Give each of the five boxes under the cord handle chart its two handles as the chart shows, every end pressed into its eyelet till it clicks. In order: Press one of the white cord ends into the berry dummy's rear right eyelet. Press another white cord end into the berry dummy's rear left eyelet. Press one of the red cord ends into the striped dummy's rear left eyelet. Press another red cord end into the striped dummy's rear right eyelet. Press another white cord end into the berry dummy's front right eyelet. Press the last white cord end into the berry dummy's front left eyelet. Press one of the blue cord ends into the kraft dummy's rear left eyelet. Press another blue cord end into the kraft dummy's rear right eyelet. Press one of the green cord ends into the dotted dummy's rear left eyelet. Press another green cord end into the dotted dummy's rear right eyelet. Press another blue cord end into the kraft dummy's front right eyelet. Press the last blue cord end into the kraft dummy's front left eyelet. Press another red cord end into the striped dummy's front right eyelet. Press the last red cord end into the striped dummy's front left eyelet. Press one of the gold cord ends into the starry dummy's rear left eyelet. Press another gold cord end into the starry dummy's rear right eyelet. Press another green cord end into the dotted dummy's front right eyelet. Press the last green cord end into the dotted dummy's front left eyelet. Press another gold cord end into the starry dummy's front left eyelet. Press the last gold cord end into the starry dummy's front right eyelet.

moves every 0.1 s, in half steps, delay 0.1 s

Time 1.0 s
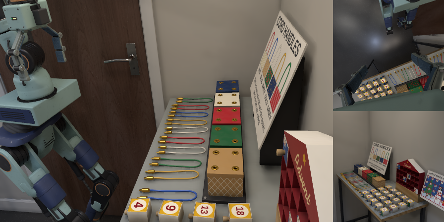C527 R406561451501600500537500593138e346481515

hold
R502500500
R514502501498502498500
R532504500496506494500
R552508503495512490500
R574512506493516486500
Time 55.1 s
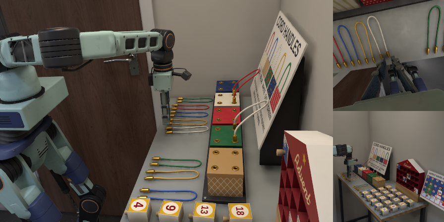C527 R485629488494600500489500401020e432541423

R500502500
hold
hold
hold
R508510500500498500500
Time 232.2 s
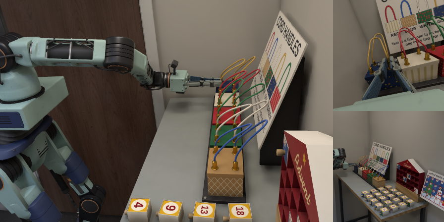C527 R537618529598507480480500402010e455563472

R500518500
R500520500
R500522500
R500524500
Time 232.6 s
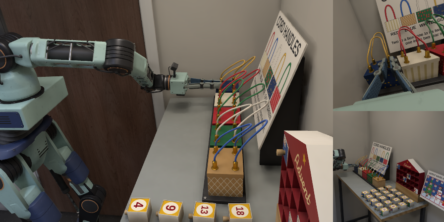C527 R537619529598505480480500402010e455565473

hold
hold
R500514498
R500506498
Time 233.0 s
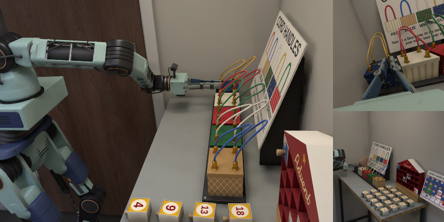C527 R537619529598505480480500402010e455564473

R500500498
R500496498
hold
hold
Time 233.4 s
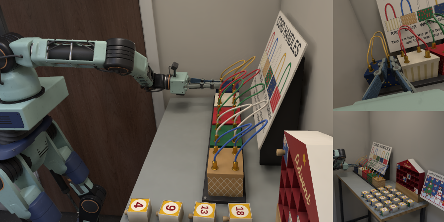C527 R537619529598508480480499402010e455563472

R500498500
R500502500500500500510
hold
hold
hold
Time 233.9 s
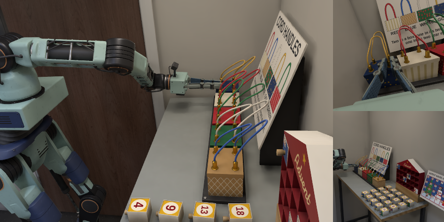C527 R537619529598507480480499402021e455563472

hold
hold
R480494503502500500500
R460484506502500502540
R438468503503494514540
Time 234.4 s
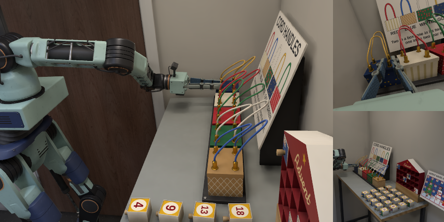C527 R534618530598508480480500402021e455562471

R424454498506488528540
R419436484506486538540
R421428476504482544540
R435434476502484540540
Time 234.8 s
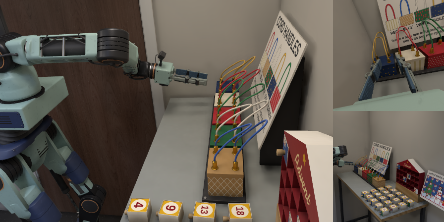C527 R518607528595530489489501401064e451545453

R447446479502486534540
R463464486501490524540
R475474489501494516538
R486486495499496510500
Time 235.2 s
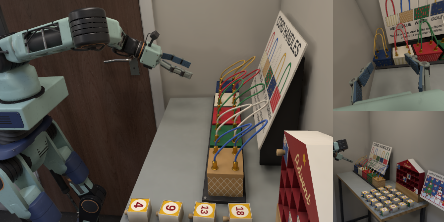C527 R508597524586550499498501400121e443533441

R494492498498498506500
R498496498
hold
hold
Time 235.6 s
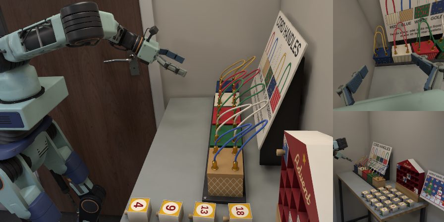C527 R507596523584554499499500400138e442532440

hold
hold
hold
hold
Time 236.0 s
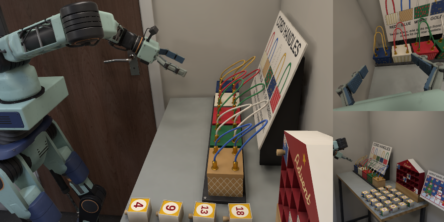C527 R507596523584554499499500400138e442532440

hold
hold
hold
hold
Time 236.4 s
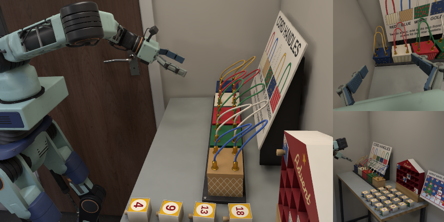C527 R507596523584554499499500400138e442532440

done
